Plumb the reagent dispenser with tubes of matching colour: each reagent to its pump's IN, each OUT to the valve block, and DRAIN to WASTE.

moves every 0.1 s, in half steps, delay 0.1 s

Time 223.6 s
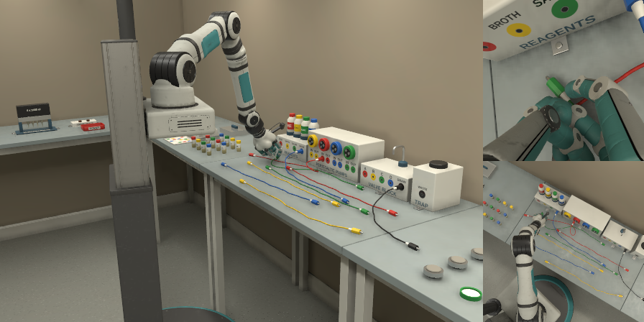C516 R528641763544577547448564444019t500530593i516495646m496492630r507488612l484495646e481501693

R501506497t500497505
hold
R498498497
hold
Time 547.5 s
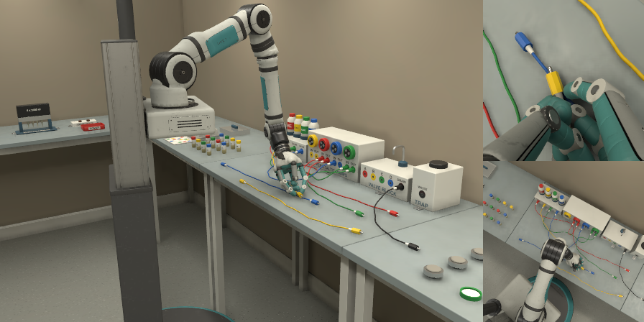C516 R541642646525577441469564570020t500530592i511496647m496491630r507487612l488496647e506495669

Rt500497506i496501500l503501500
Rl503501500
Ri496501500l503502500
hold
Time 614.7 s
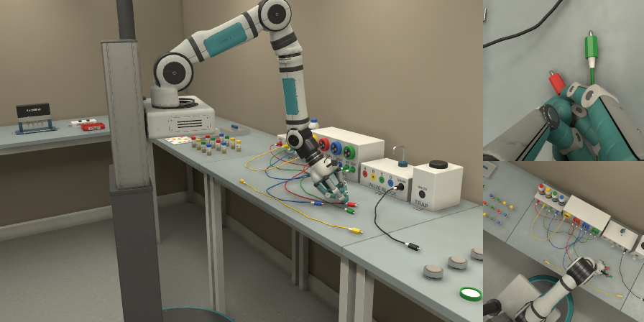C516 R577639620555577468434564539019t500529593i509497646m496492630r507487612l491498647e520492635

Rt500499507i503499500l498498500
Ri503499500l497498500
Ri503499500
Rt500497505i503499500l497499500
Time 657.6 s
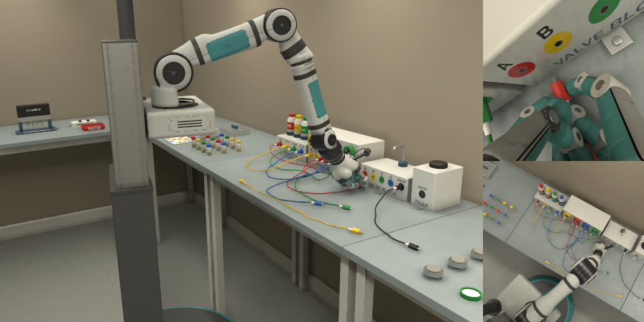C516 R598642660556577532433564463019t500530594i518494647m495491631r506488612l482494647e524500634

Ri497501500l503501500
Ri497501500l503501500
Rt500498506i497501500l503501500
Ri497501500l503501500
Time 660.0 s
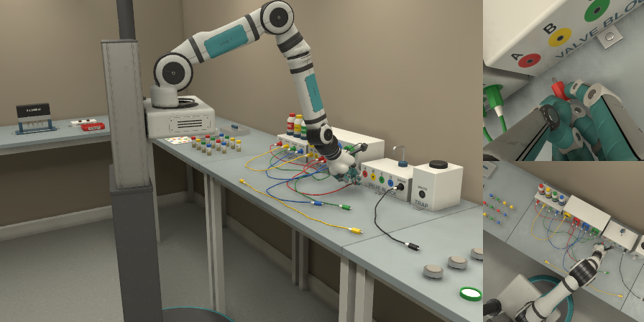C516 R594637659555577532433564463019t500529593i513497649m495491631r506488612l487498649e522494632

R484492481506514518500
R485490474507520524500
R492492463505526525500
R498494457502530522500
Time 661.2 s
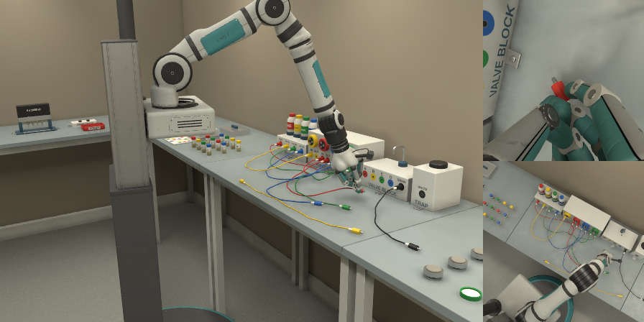C516 R591635633536593499409536520019t500529593i513497649m495491630r506487612l487498649e519487628

R496500454488536503500
R495500456487536501500
R493502457487536498500
R493502457485536495500
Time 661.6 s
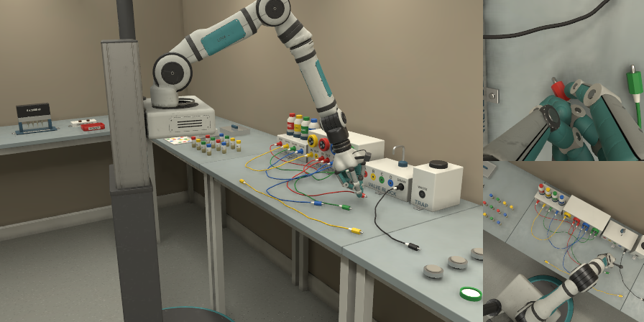C516 R590636623533593481416537540019t500529592i513497649m495491631r506488612l487498649e520489628

R491504457484536489500
R491504457484534484500
R492506458484530481500
R495510461486526480500
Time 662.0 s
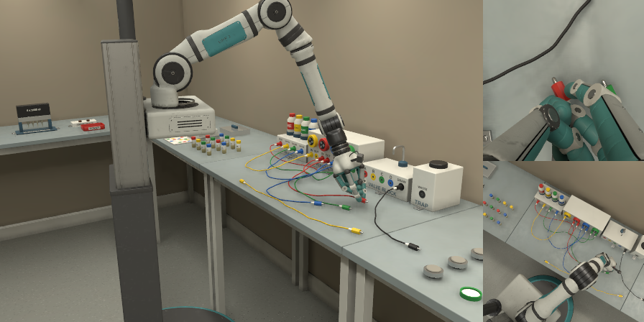C516 R589636614534587465430549553019t500529593i513497649m495491631r506488612l487498649e521492630

R500516472489522478500
R505518481492516479500
R505518488495510484500
R505514492497508488500
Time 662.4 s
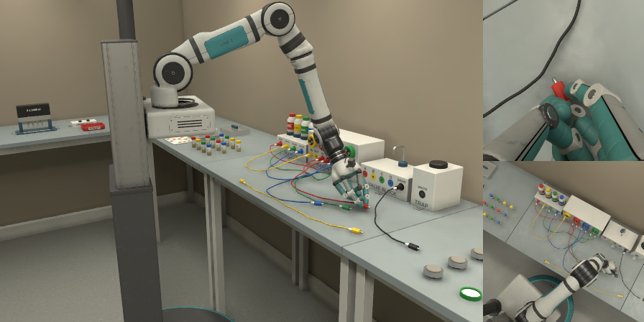C516 R590640608540579453446562557019t500529593i513497649m495491631r506488612l487498649e524498632

hold
hold
hold
hold
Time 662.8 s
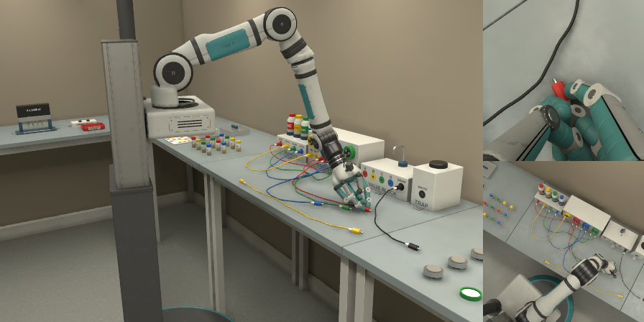C516 R590641608542577452450564558019t500529593i513497649m495491631r506488612l487498649e524499632

hold
hold
R496500498
hold
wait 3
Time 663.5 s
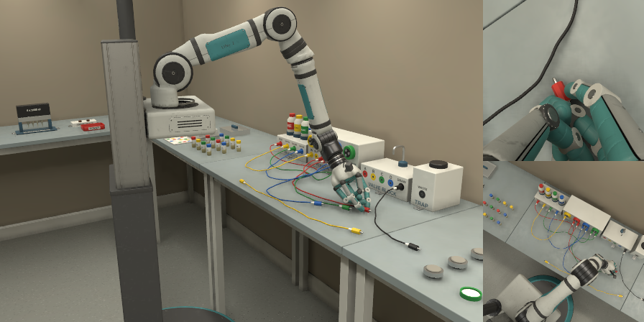C516 R590641608542577452450564558019t500529592i513497649m495491631r506488612l487498649e524499632

Ri503499500l496499500
hold
Ri504499500
Ri503499500l497498500
Rt500499506i503498500l497498500
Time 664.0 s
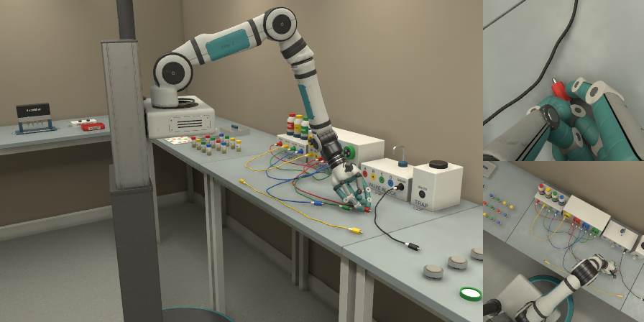C516 R590641608542577452450564558019t500529593i517496649m495491631r506488612l483496649e524499632

Rt500499507i503498500l497498500
Rt500499507i503498500l497498500
Ri503498500l497498500
hold
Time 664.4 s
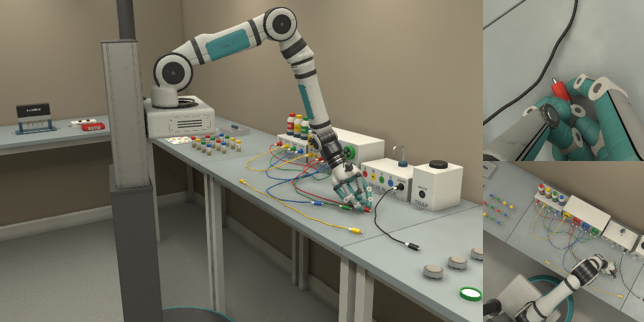C516 R590641608542577452450564558020t500530594i519494649m495491631r506488612l481494649e524499632

Rt500498504i501499499l499499499
Rt500497504
hold
R499496498t500498507i499500499m492492486r506495482l501500499
R494482501499498498500
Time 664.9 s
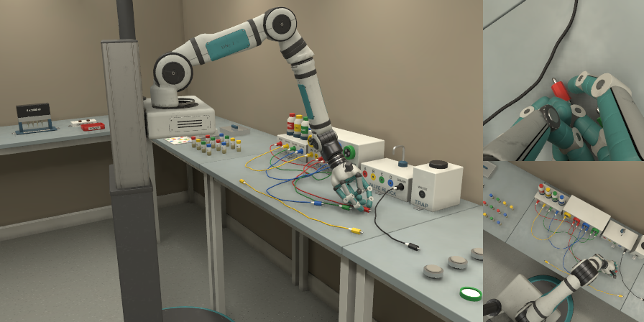C516 R590641608542577452450564558019t500529593i520493648m495491630r506488612l480493648e524499632

R485468506498496497500m492492485
R459460522499492498500m492493485r506496482
R434462534498486501500
R416464543499482503500
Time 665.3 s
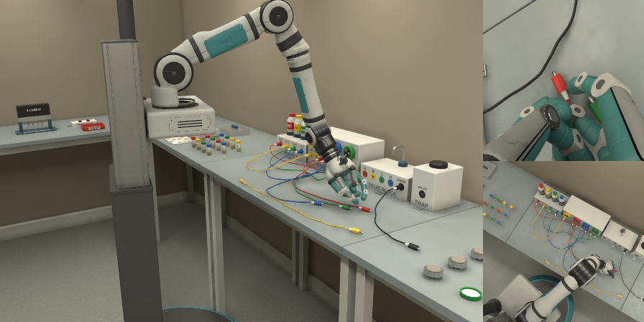C516 R582634612546576454447565554021t500530593i520493647m495490628r507488610l480493647e520490635

R412472543500482504500m492493485
R428492531499486503500
R452514517501490502500
R482526501m491492484
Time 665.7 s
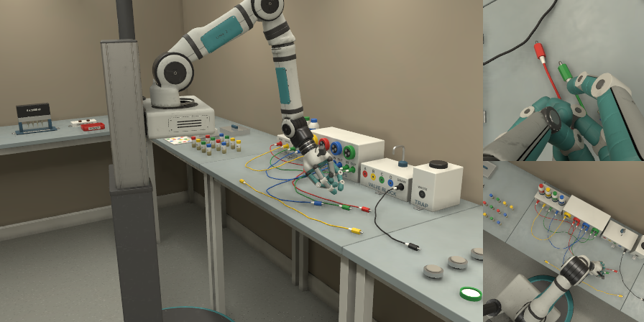C516 R568632620549577459440564548021t500531592i520493647m496490627r507488610l480493647e515485639

R502524492502500499500
R507514491
hold
hold
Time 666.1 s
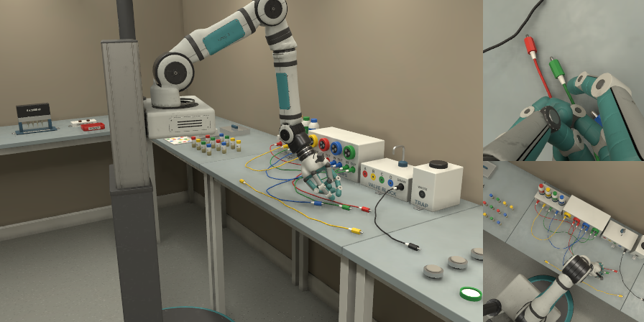C516 R568636619550577459441564548021t500531592i520493647m496490627r507488610l480493647e517488639

hold
Ri496502500l504501500
hold
hold
Rl502501499
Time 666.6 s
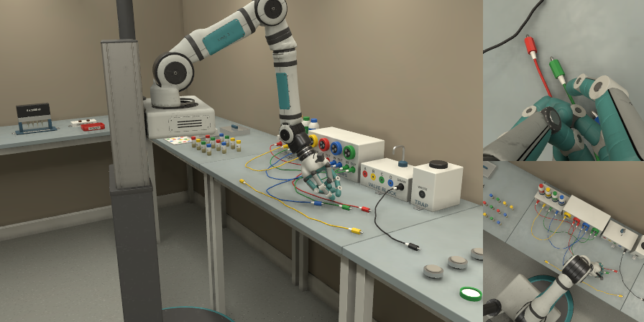C516 R568636619550577459441564548021t500531592i516495647m496490627r507488610l484494647e517488639

Ri499500499
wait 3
Rr505495484
hold
hold
R507506491500502500500t500497506m495498495r503498495
R514512485500504500500r503498494
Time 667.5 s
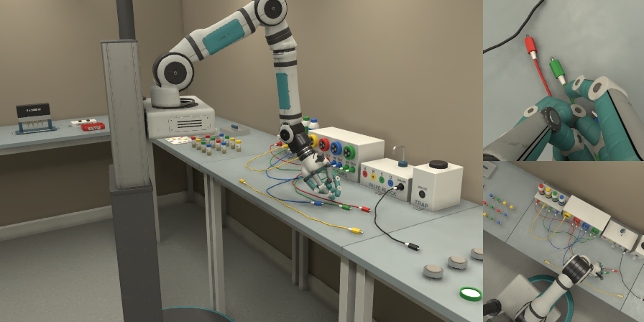C516 R569636619549577459441564549021t500531591i515495646m496490627r507488610l485495646e518488639

R518518480502506499500r503498494
R517522481502506499500t500498507m495497494r503498494
R513522487m495497494
R506518494t500498508m495497495
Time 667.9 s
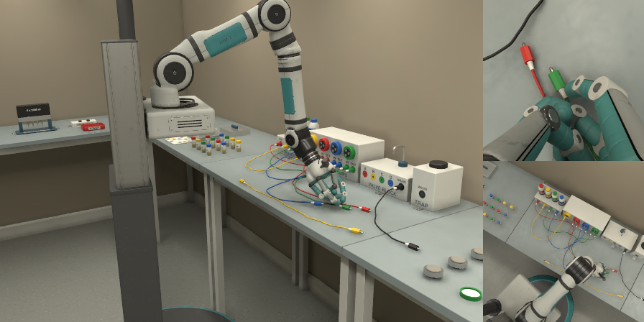C516 R573641615548577458443564551020t500530592i515495646m496491628r507488610l485495646e521493637

R502508499t500498508
R499502498
Rr503498494
Rt500497505m495497494r503498494
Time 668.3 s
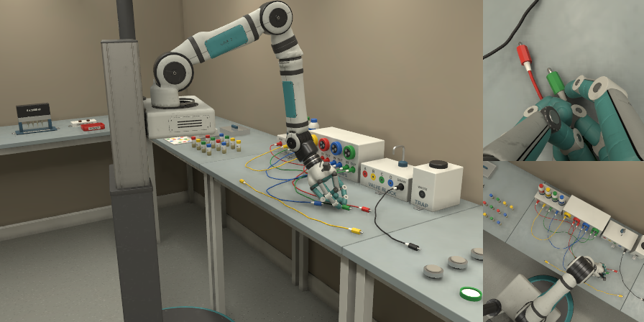C516 R573642615548577458443564551019t500530592i515495646m496491629r507488611l485495646e521494637

Rt500497505i497501500m496497495l503501500
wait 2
Ri497501500l503501500
Rt500498507i497501500l503501500
Ri497501500
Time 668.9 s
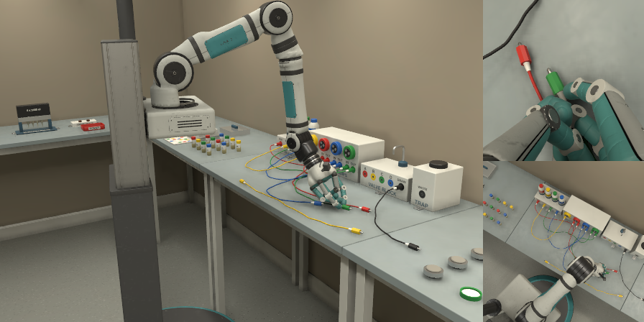C516 R573642615548577458443564551019t500530592i512496647m496491629r507488611l488496647e521494637

Rt500498508i497501500l503501500
Ri497501500l503501500
hold
Rt500497506i497501500l503501500
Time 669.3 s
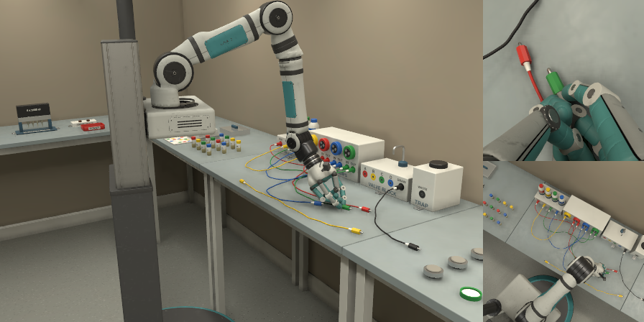C516 R573642615548577458443564551019t500530593i510497647m496491630r507488612l490497647e521494637

Rt500497505
Ri496501499r503498494l504501499
Ri495501498l505501498
Ri495501497l506501497
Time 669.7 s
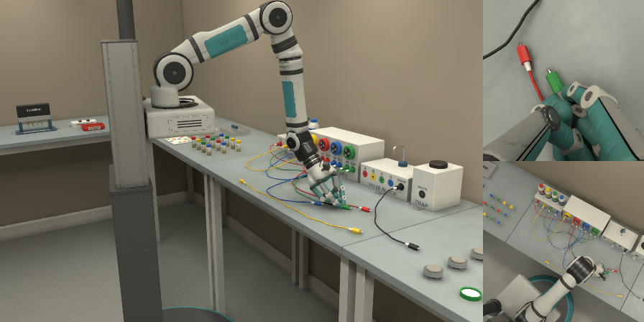C516 R573642615548577458443564551019t500529592i509497648m496491630r507488611l491497648e521494637

R499500498t500498507i496501498l505501498
R499498498i497501498l504501498
R499496498t500499508l503500498
R499494498i497500498l502500499
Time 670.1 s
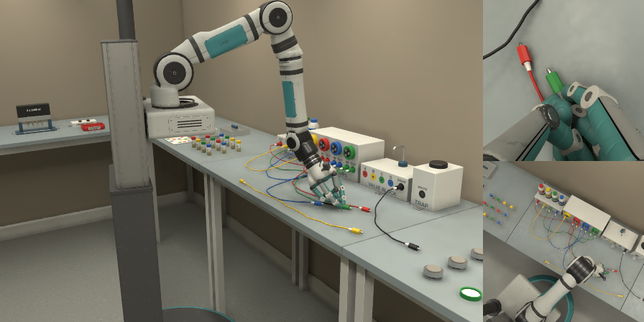C516 R573642615548577458443564551019t500530593i509498648m496491630r507488611l491497648e521494637

R499490498t500498507l501499499
R499488498
R499488498
R499490498
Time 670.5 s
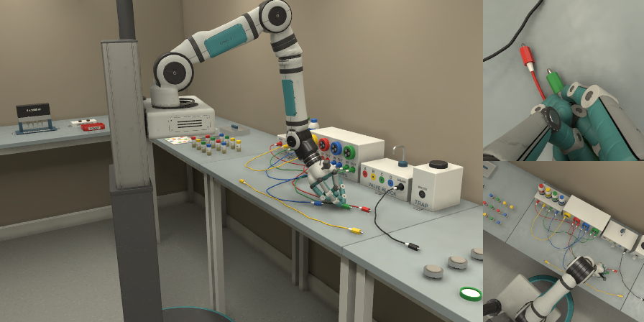C516 R573640615548577458443564551019t500531593i509497647m496492630r507488612l490497648e520492637

hold
R499496498t500497505i499501499l503501498
Rt500497506i498501499l505502498
Ri497501498l506502496
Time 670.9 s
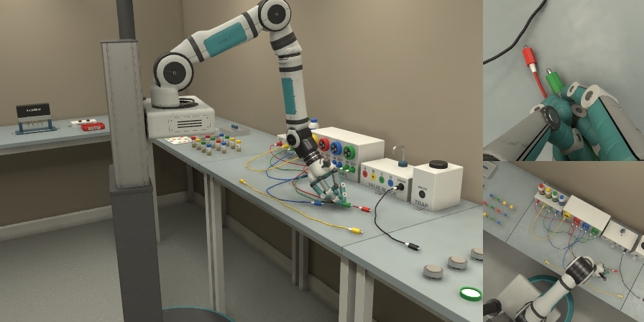C516 R573639615548577458443564551019t500530593i509498647m496491630r507488611l490497648e520492636

Rt500498507i495500498l507502497
R502498508500498500500i494500497l506501497
R510498517500496500500t500498505i493499496l507500496
R514500524500494500500
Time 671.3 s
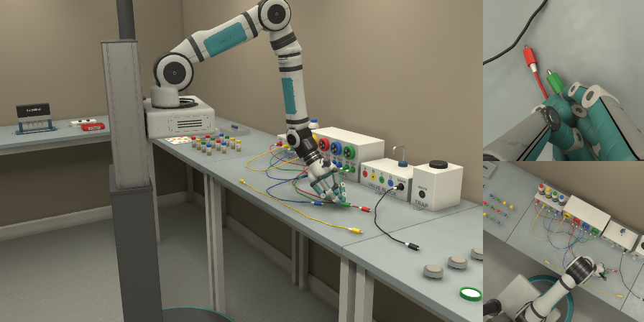C516 R573639616549577458442564551019t500530593i509498647m496492630r507488612l491498647e520492638

R514500524500492500500
R510504517
R504508507
R501506502500498500500
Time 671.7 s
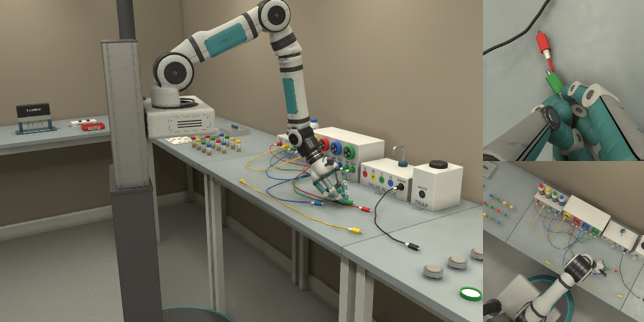C516 R576640621550577460440564548019t500530592i509497647m496491630r507488611l491498647e520494639

hold
hold
hold
Rt500498507i503499500l497499500
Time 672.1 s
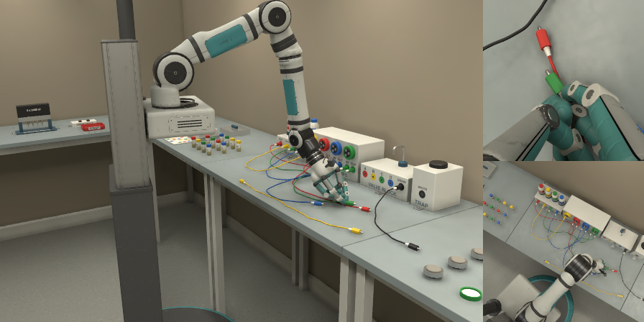C516 R577640621550577460440564548019t500530592i509497647m496491630r507488611l491498647e520494640

Rt500498506
Rt500497505
Rt500497505i503499500l497499500
Rl497499500
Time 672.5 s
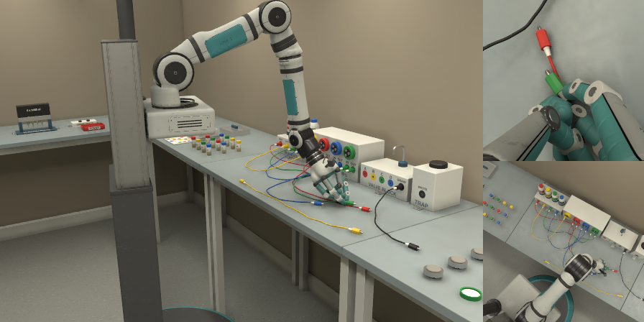C516 R577641621550577460440564548019t500529591i512496647m496491630r507488611l488497647e520494639

Rt500498507i501500500l498499500
hold
Rt500499507
Rt500499508
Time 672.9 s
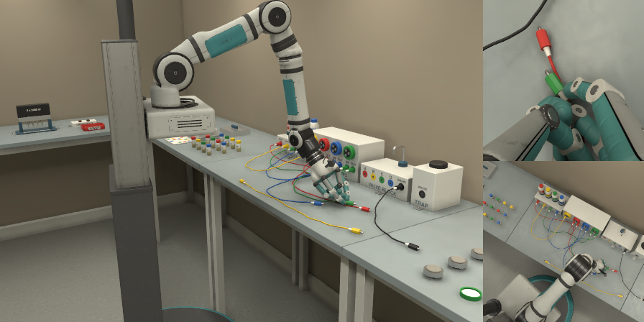C516 R577641621550577460440564548019t500530593i513496647m496491630r507488611l486496647e520494639

hold
hold
Rt500497505
R498500497m495496494
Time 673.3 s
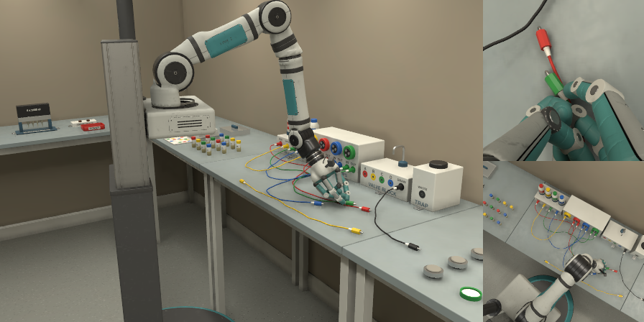C516 R577641621550577460440564548019t500531593i513496647m496492630r507488612l486496647e520494639

R499504498
R499508498
R499506498
Rt500498507
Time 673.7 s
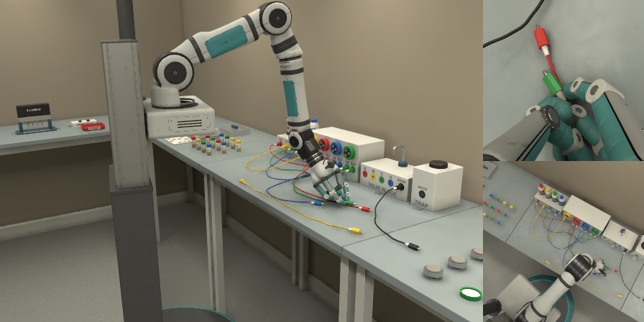C516 R577642621550577460440564548019t500530593i513496647m496491630r507488611l486496647e521495640

Rr503498493
Rt500498507m495496494
hold
Ri497501500l504501500
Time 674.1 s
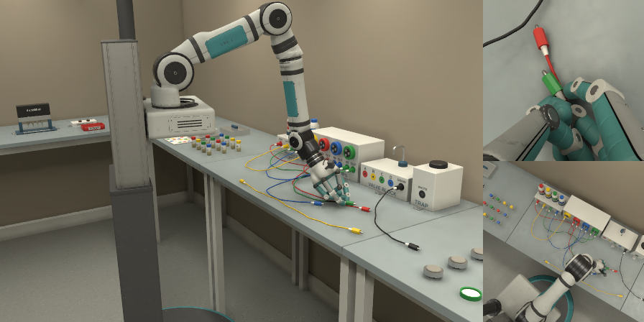C516 R576642621550577460440564548019t500530593i513496647m496491630r507488612l486496647e521495640

Rt500498506
Rt500497505i497501500
Ri497501499l504501499
Ri496501499l504501499
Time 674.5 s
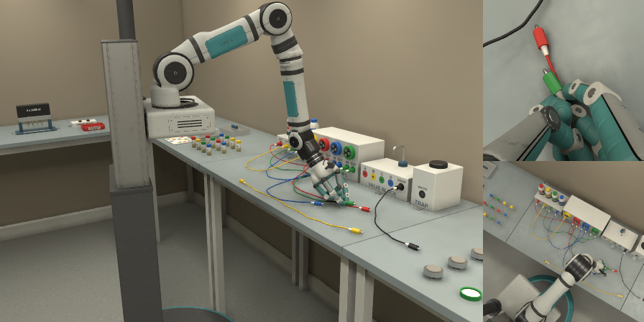C516 R577642621550577460440564548019t500529592i511496647m496491630r507488611l490497647e521495640

Rt500498507
Ri497501499
Rl505500499
Rt500498507i496501499
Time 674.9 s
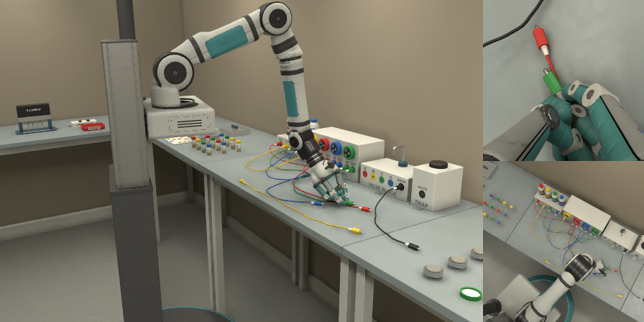C516 R576642621550577460440564548020t500530593i510497648m496491630r507488611l490497648e521495640

Rl506500498
Rl506500497
hold
hold
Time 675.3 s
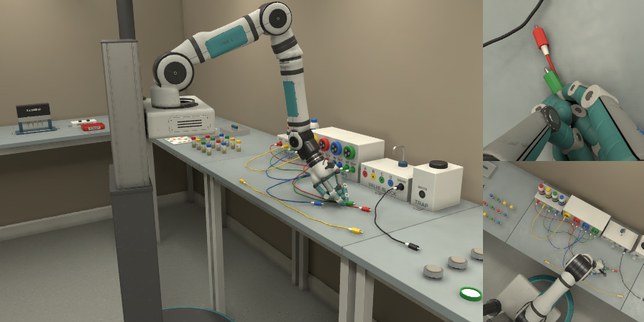C516 R576642621550577460440564548019t500530593i510497648m496491630r507488612l491497648e521495640

R499498498
hold
R499496498
R499492498
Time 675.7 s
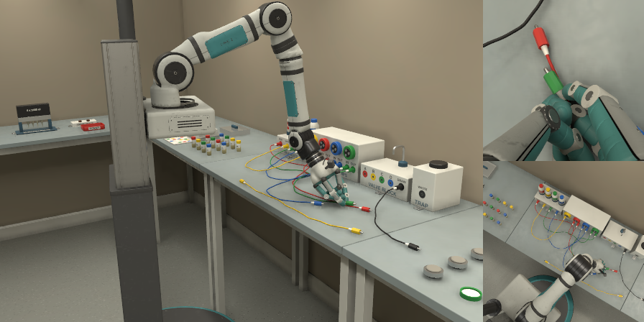C516 R576642621550577460440564548020t500530593i510497648m496491630r507488612l491497648e521495640

R499490498
R499488498
R499482498
R499476498
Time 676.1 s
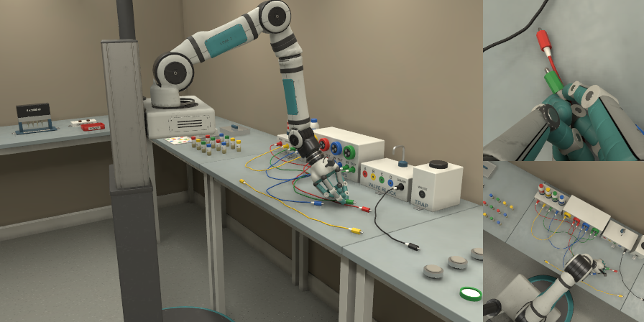C516 R577638621550577460440564548019t500530593i511497649m496491630r507488612l491497648e520493639

R499482498
hold
R499498498
hold
R499496498
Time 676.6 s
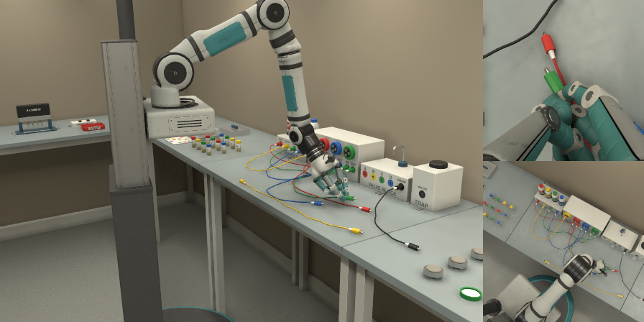C516 R577637621550577460440564548020t500530593i511497649m496491630r507488612l491497648e519491639

R499492498499498505500
R500484500500494512500
R507478503501488518500
R511476507502482522500
